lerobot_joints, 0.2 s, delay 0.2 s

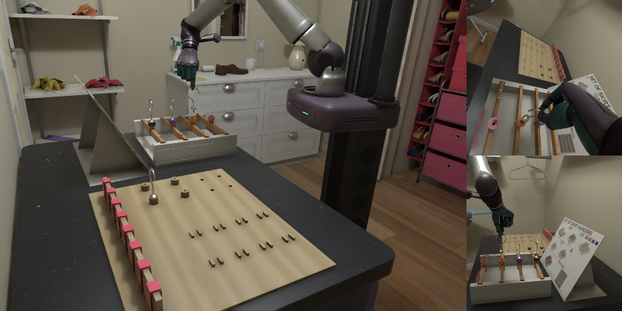R joints 29 47 -33 78 50 93 -145, 434 -294 977, 1 1 -100, 28 96 2, 0, tips 15 40 124, 17 54 126, 6 44 65, -10 39 60, -22 40 52. Torso joints 692. Base. Camera 649 987 1223, -27 -89 -37, -96 28 3
{"j1.pos": 29.2, "j2.pos": 47.3, "j3.pos": -32.5, "j4.pos": 77.6, "j5.pos": 50.2, "j6.pos": 92.7, "j7.pos": -144.8, "grip.pos": 0, "thumb_x.pos": 14.9, "thumb_y.pos": 39.7, "thumb_z.pos": 124.0, "index_x.pos": 17.1, "index_y.pos": 54.0, "index_z.pos": 125.6, "middle_x.pos": 6.3, "middle_y.pos": 44.0, "middle_z.pos": 65.2, "ring_x.pos": -10.1, "ring_y.pos": 39.0, "ring_z.pos": 60.4, "little_x.pos": -21.6, "little_y.pos": 40.0, "little_z.pos": 51.7, "t1.pos": 692.4, "forward.pos": 0.0, "left.pos": 0.0, "turn_left.pos": 0.0}

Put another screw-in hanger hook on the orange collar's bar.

{"j1.pos": 29.9, "j2.pos": 49.2, "j3.pos": -32.7, "j4.pos": 76.8, "j5.pos": 50.7, "j6.pos": 92.4, "j7.pos": -146.0, "grip.pos": 0, "thumb_x.pos": 16.7, "thumb_y.pos": 47.6, "thumb_z.pos": 121.0, "index_x.pos": 18.0, "index_y.pos": 45.0, "index_z.pos": 122.4, "middle_x.pos": 6.2, "middle_y.pos": 44.0, "middle_z.pos": 65.5, "ring_x.pos": -10.3, "ring_y.pos": 39.8, "ring_z.pos": 60.2, "little_x.pos": -21.3, "little_y.pos": 40.1, "little_z.pos": 51.5, "t1.pos": 692.8, "forward.pos": 0.0, "left.pos": 0.0, "turn_left.pos": 0.0}
